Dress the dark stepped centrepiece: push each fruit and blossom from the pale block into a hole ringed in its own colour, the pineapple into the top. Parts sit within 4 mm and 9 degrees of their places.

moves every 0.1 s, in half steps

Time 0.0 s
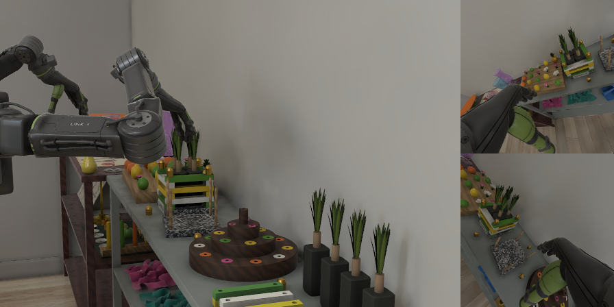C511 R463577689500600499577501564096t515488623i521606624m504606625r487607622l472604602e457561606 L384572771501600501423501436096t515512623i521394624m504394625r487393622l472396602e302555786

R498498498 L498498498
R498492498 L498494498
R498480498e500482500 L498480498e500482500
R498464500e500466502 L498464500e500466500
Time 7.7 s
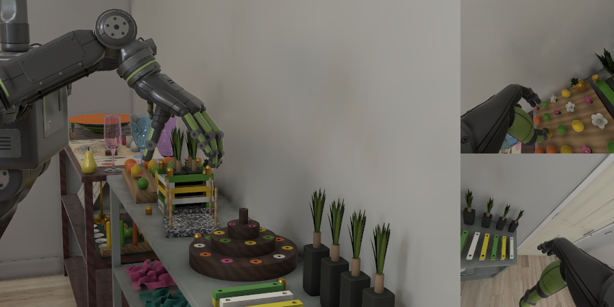C511 R481556529499600500597501474096t515488623i521606624m504606625r487607622l472604602e392538513 L450577813494596526415509449053t515487624i524420626m507419625r490460566l479461560e358535774

L470540602508484500500
L472542600508484500500
L472542600510484498500
L474544598510484498500
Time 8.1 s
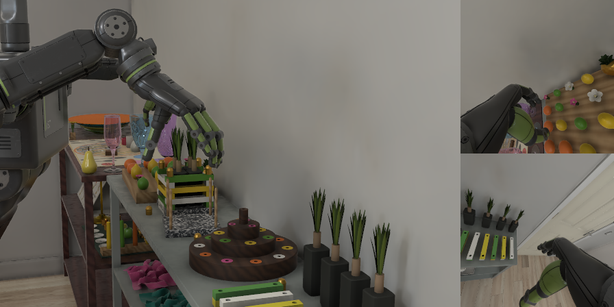C511 R481556529499600500597501474096t515488623i521606624m504606625r487607622l472604602e392538513 L444587835491595531421512440053t515487624i524420626m507419625r490460566l479461560e359536774

L474548596508486500500e526514510
L474550596508484500500
L476554592510484498500
L478558588510484498500
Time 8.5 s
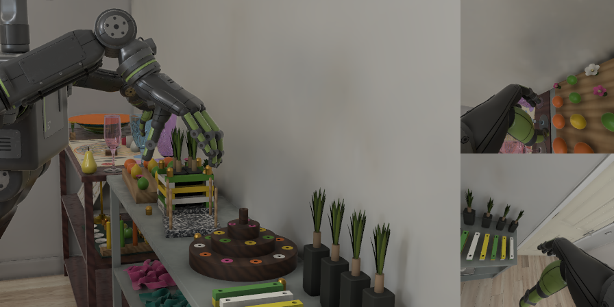C511 R481556529499600500597501474096t515488623i521606624m504606625r487607622l472604602e392538513 L437599855487593535429516432053t515487624i524420626m507419625r490460566l479461560e366539777

L483562578508486498500
L487560560506488500500
L491554538504492500500
L498544520
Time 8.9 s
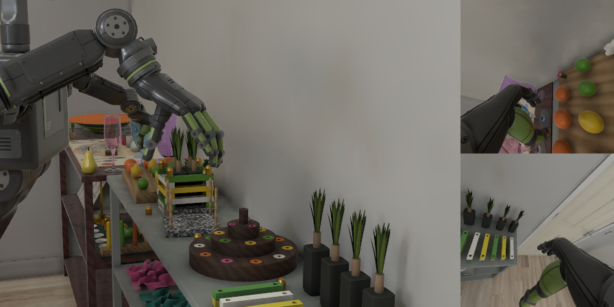C511 R481556530499600500597501474096t515488623i521606624m504606625r487607622l472604602e392538513 L434612867485592537434518427053t515487624i524420626m507419625r490460566l479461560e378541780

L500532506
L500522500
L500512498
L500506498
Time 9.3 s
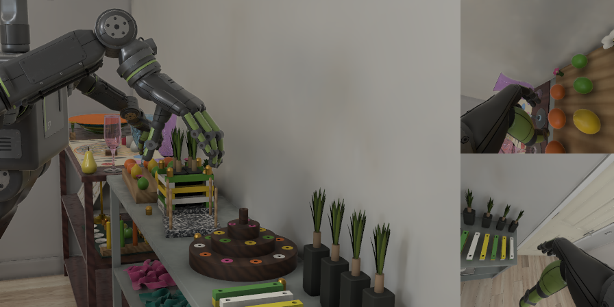C511 R481556529499600500597501474096t515488623i521606624m504606625r487607622l472604602e392538513 L435616868485592537434518427053t515487624i524420626m507419625r490460566l479461560e383541780

L500502498
hold
hold
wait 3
R500498496 L498494496
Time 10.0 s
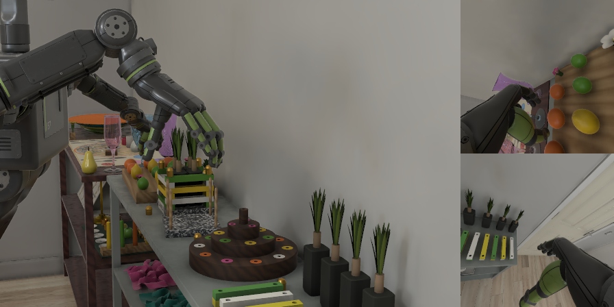C511 R481556529499600500597501474096t515488623i521606624m504606625r487607622l472604602e392538513 L435617868485592537434518427053t515487624i524420626m507419625r490460566l479461560e383541780

hold
hold
hold
L504500496
L506502494
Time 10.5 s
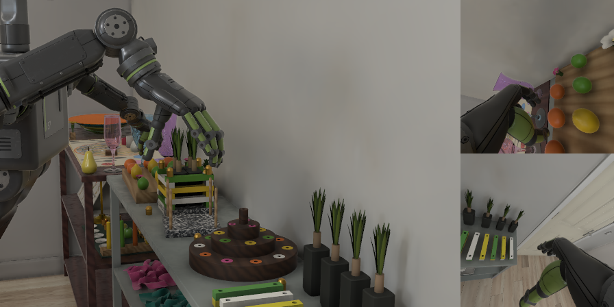C511 R481555529499600500597501474096t515488623i521606624m504606625r487607622l472604602e392538513 L435617867485592537434518427053t515487624i524420626m507419625r490460566l479461560e383541780

L506500494
hold
hold
hold
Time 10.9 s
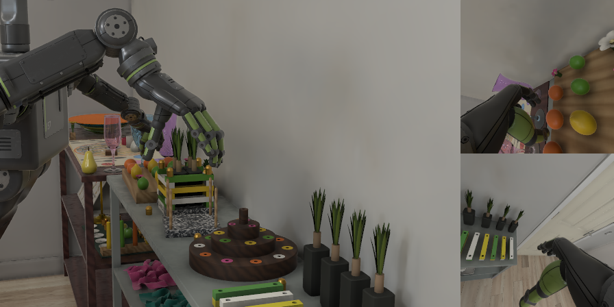C511 R481556529499600500597501474096t515488623i521606624m504606625r487607622l472604602e392538513 L435617867485592537434518427053t515487624i524420626m507419625r490460566l479461560e383541780

R498504498 L498502500e496510498
R498518498e500516500 L498516500e496522500
R498534498e500532500 L500530498e498534500
R500540498e502542500 L500538498e498542500
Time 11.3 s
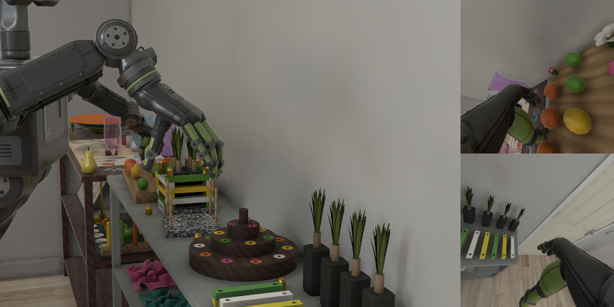C511 R481561529499600500597501474096t515488623i521606624m504606625r487607622l472604602e392542513 L435622867485592537434518427053t515487624i524420626m507419625r490460566l479461560e383546780

R500536498e502540500 L500536498e496540500
R500524498e502528500 L498524498e498528500
hold
hold
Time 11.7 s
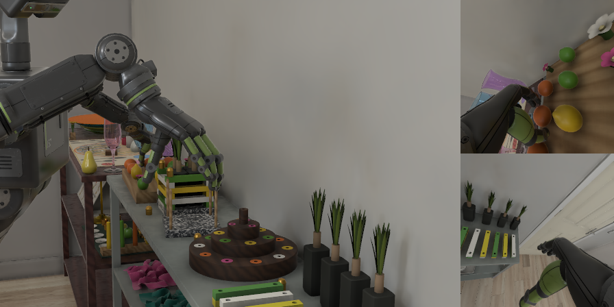C511 R481565529499600500597501474096t515488623i521606624m504606625r487607622l472604602e392548513 L435626867485592537434518427053t515487624i524420626m507419625r490460566l479461560e382552780

hold
hold
hold
Lt500490500i500509500m500509500
L500498500502502500500t500488500i500512500m500512500
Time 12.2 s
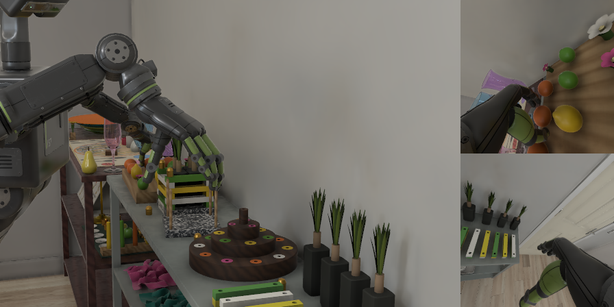C511 R481565529499600500597501474096t515488623i521606624m504606625r487607622l472604602e392548513 L435627867485592537434518427050t515485624i524421626m507421625r490460566l479461560e383552780

Lt500489500i500511500m500511500
Lt501490498i499504499m500503499r500500499l500500499
L500498498t503474493i498511497m499508497r500500497l500500497
Lt504461485i498518494m499514493l501500497
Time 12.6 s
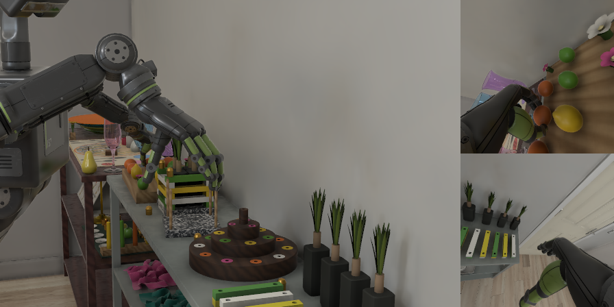C511 R481565529499600500597501474096t515488623i521606624m504606625r487607622l472604602e392548513 L435627867485591538433519428036t515478624i523427626m506429625r490460565l478461558e383552780

Lt504465487r500500497
L500496500t505463486i498522494m500518493r500500497l501499498
L500488500t505465487r500500497l501499498
L500478498t505467488i497520495m499517494r500500497l500500498
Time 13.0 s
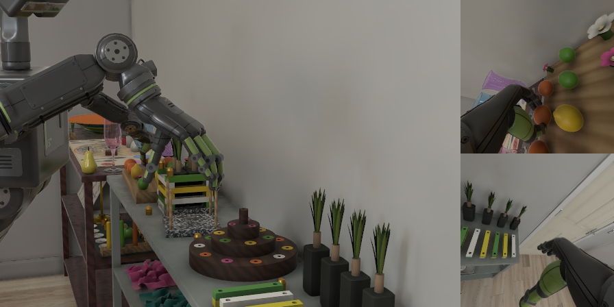C511 R481565529499600500597501474096t515488623i521606624m504606625r487607622l472604602e392548513 L435626867485591538433519428034t514477624i524428625m507428625r490460561l479460555e382552780

L502466498t505470490i497518496m499515495r500500497l500500498
L502456496t505473492i498515497m499513496l500500498
L506442486500504498500t504476493i498514496m500511496r500499497l500499498
L512430472500510500500t503479494i499513497m500510497l500499498
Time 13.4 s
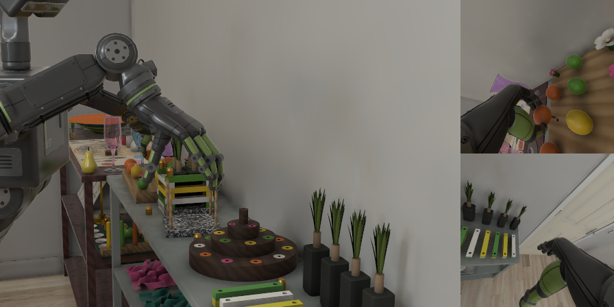C511 R481565529499600500597501474096t515488623i521606624m504606625r487607622l472604602e392548513 L436617866486592538433519429034t515477624i524427626m506429625r491460558l479460553e377550780

L523422452500516500500t503481495m500509497
L533420435500520500500i499512497r499499499l500499499
L537422423500520500500i498513497
L541428417498520500500t502478494r499498499e466494489
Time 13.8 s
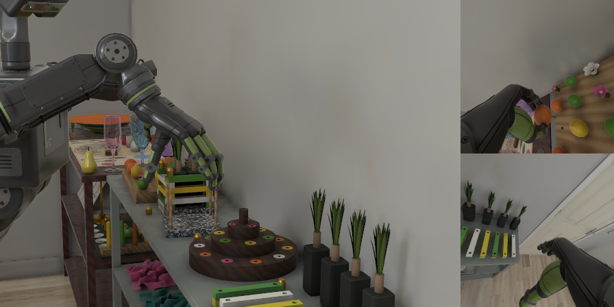C511 R481565529499600500597501474096t515488623i521606624m504606625r487607622l472604602e392548513 L441602856490591539425519437035t515478624i524427626m506429625r490459557l478459551e367547777

L541434415498522500500t503476493i498514496m500510496e474498492
L543436415498522500500t503475492i498515496m500511496e478498492
L544438413500522500500t503474492
L546440411500520500500t503473492i498516496m500512496
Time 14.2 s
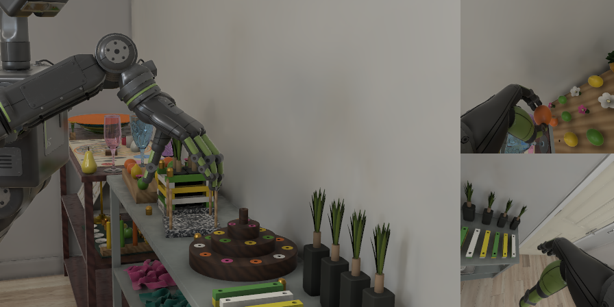C511 R481565529499600500597501474096t515488623i521606624m504606625r487607622l472604602e392547513 L452586835497591541415519451034t515478624i524428625m506429625r490457556l478458551e362546776

L544442409498520500500
L544444409498522500500
L544446409498522500500
L544446409498520500500e524506508
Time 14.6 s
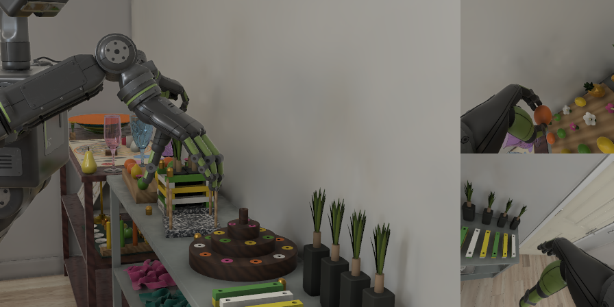C511 R481565529499600500597501474096t515488623i521606624m504606625r487607622l472604602e392547513 L461574816504591540408519465034t515478624i524428625m506429625r490457556l478458551e363545776

L542448409500520500500
L544448407500522500500t503474492i498515496m500511496
L542450405500522500500
L540454405498520500500
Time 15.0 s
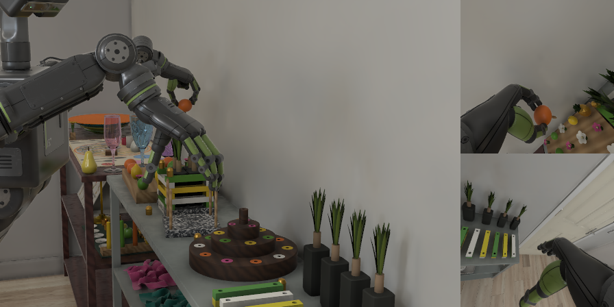C511 R481565529499600500597501474096t515488623i521606624m504606625r487607622l472604602e392548513 L470563796510591539404519480034t515478624i524428625m506429625r490457556l478458551e371546778

L538460401498520500500
L538466399500520500500
L538478397500520500500
L538490395500520500500
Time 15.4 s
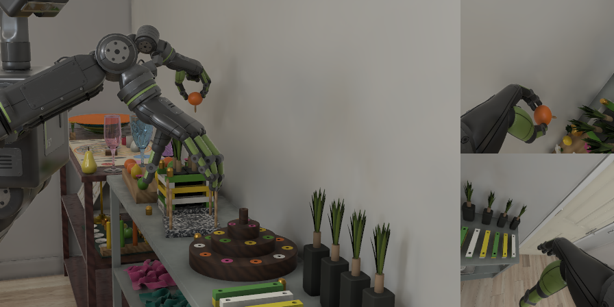C511 R481565529499600500597501474096t515488623i521606624m504606625r487607622l472604602e392548513 L479556774516591537402519494034t515478624i524428625m506429625r490457556l478458551e383546780

L538504395500520500500
L540516395498522500500
L540524399498520500500
L540530401500520500500
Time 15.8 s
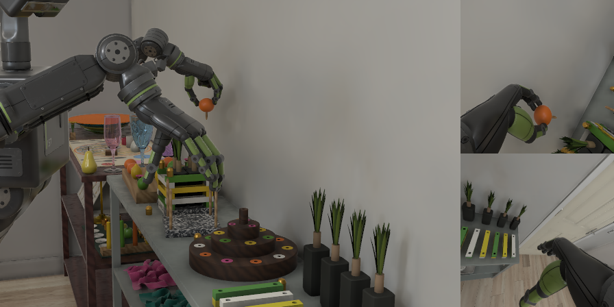C511 R481565529499600500597501474096t515488623i521606624m504606625r487607622l472604602e392548513 L487558754520591535402519508034t515478624i524428625m506429625r490457556l478458551e398547780

L542534403500520500500
Re500502500 L544538403500520500500e576508483
L544538405500520500500e576508481
L544538407498522500500
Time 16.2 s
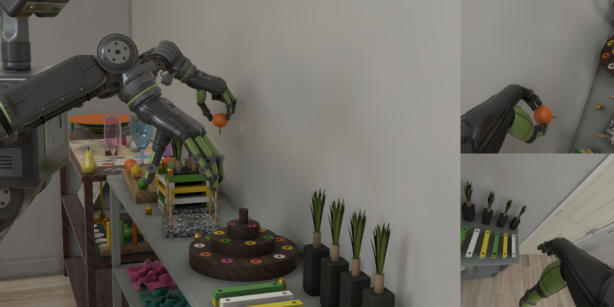C511 R481565529499600500597501474096t515488623i521606624m504606625r487607622l472604602e392548513 L498567731526591532405519524034t515478624i524428625m506429625r490457556l478458551e415549777

L544542407498520500500
L544542409500520498500
L544544409500520498500
L544544411498520500500
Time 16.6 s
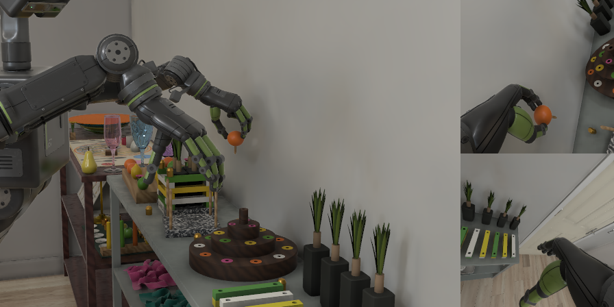C511 R481565529499600500597501474096t515488623i521606624m504606625r487607622l472604602e392548513 L509577711530591527409519538034t515478624i524428625m506429625r490457556l478458551e431554769

L544546409498520500500
L544548411500520498500
L544550413500520498500
L541554415500520498500e551524445
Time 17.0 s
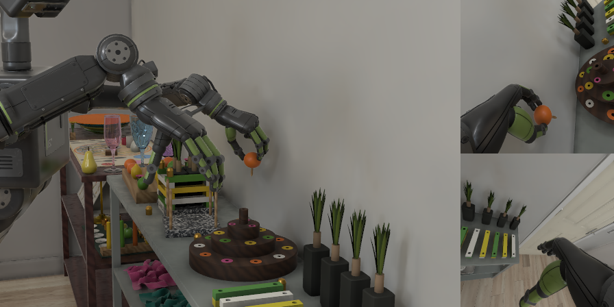C511 R481565529499600500597501474096t515488623i521606624m504606625r487607622l472604602e392548513 L518586693533591523415519549034t515478624i524428625m506429625r490457556l478458551e445560758

L541556419498520498500
L541558421498520498500
L537562429500518500500
L533562439500516500500
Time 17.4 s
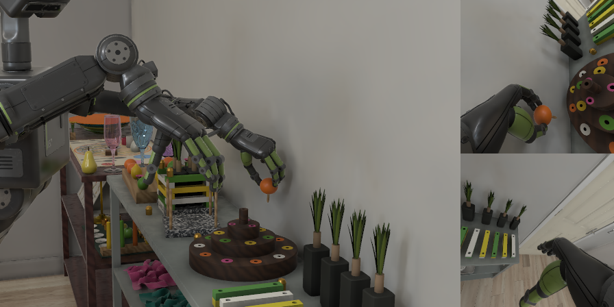C511 R481565529499600500597501474096t515488623i521606624m504606625r487607622l472604602e392548513 L528598675536591518423519561034t515478624i524428625m506429625r490457556l478458551e454566746

L523560458498512498500
L512550478498506498500
L502540492
L500526500
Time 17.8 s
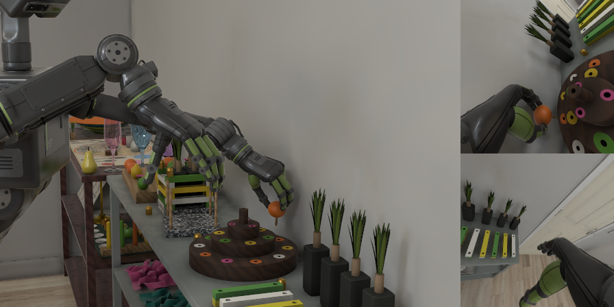C511 R481565529499600500597501474096t515488623i521606624m504606625r487607622l472604602e392548513 L533612666537592515427518566034t515478624i524428625m506429625r490457556l478458551e456572740

L498516502
R498498502 L498510504
hold
hold
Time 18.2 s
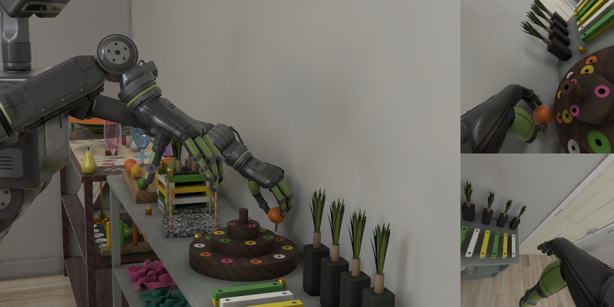C511 R481565529499600500597501474096t515488623i521606624m504606625r487607622l472604602e392548513 L533615666537591515427519566034t515478624i524428625m506429625r490457556l478458551e456574740

hold
hold
hold
L498498504
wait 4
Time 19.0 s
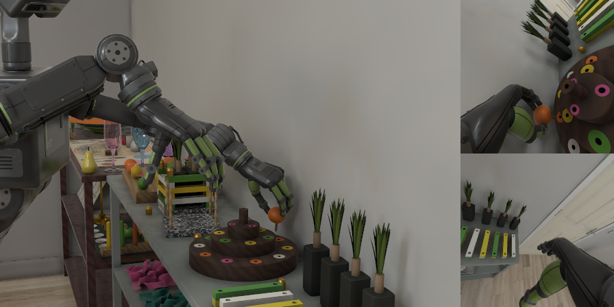C511 R481565529499600500597501474096t515488623i521606624m504606625r487607622l472604602e392548513 L533615667537591515427519566034t515478624i524428625m506429625r490457556l478458551e455574740

L502502500502500498500
L504506498502500496500
L504508498502500496500
L504508500502500496500
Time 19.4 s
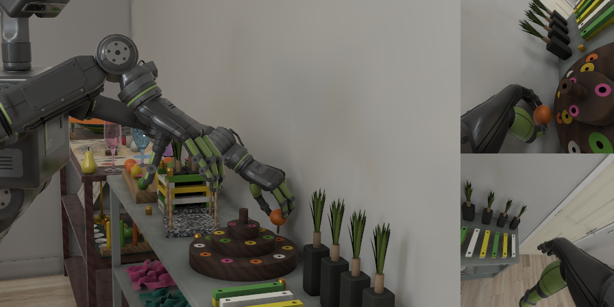C511 R481565529499600500597501474096t515488623i521606624m504606625r487607622l472604602e392548513 L534616666539590517428519566034t515478624i524428625m506429625r490457556l478458551e456575739

L502508500
L500510500
L498510502
L498510502
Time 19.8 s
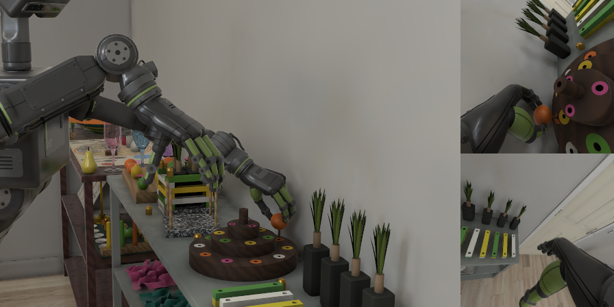C511 R481565529499600500597501474096t515488623i521606624m504606625r487607622l472604602e392548513 L534619666540590517428519566034t515478624i524428625m506429625r490457556l478458551e456576738

L498508502
L498508502
L498508502
L496508500
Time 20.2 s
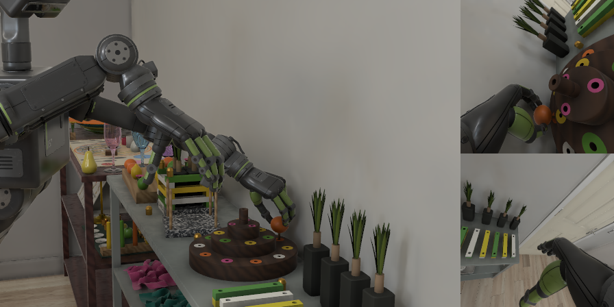C511 R481565529499600500597501474096t515488623i521606624m504606625r487607622l472604602e392548513 L534621666540590517428520566034t515478624i524428625m506429625r490457556l478458551e455577738

L496510500e502498498
L496512502e502500496
L498512502
L498510502
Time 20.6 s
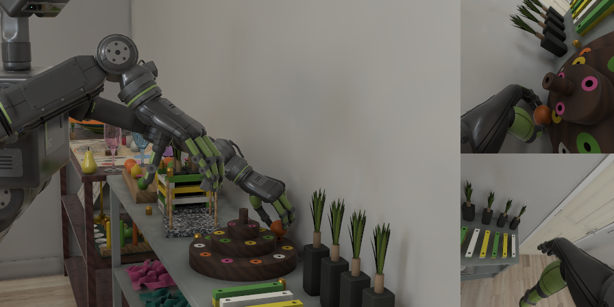C511 R481565529499600500597501474096t515488623i521606624m504606625r487607622l472604602e392548513 L534623666540590517428520566034t515478624i524428625m506429625r490457556l478458551e455578737

L498508502
hold
hold
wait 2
L498504502
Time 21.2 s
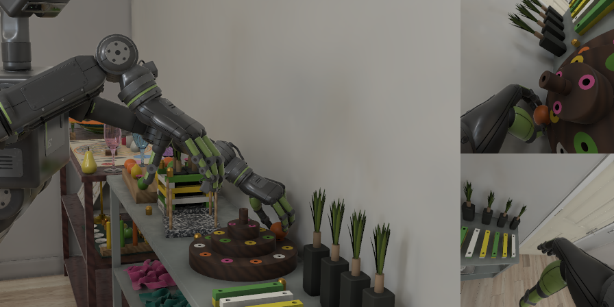C511 R481565529499600500597501474096t515488623i521606624m504606625r487607622l472604602e392548513 L534624666540590517428520566034t515477624i524428625m506429625r490457556l478458551e455578737

L498508502
L498512502
L498510502
hold
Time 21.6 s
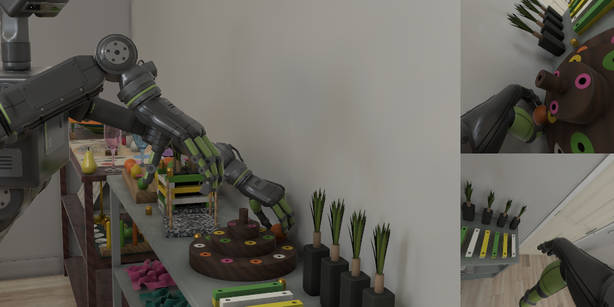C511 R481565529499600500597501474096t515488623i521606624m504606625r487607622l472604602e392548513 L534626665541590517428520567034t514477624i524428625m506429625r490457556l478458551e455579737

hold
Lt504475493i497515496
L498506504t502488498i499507499m500505499
L498504504502498500500t501500500i501500500m500499500
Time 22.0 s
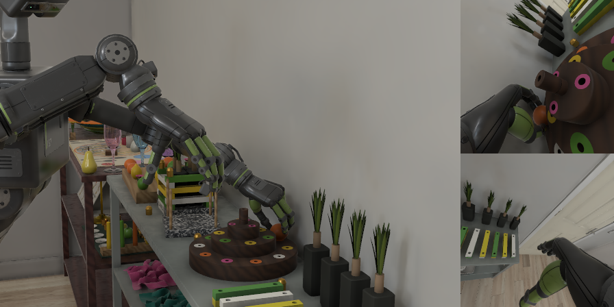C511 R481565529499600500597501474096t515488623i521606624m504606625r487607622l472604602e392548513 L534626665540590517428520566035t513478624i523427625m506429625r490457556l478458551e455579737

L500502504t500502500i501498500m500497500
Lt500504500i500496500m500495500
Lt501508500i499493500m500492500r500501502l500501502
L498498504t502508500i499492500r500501504l501502503
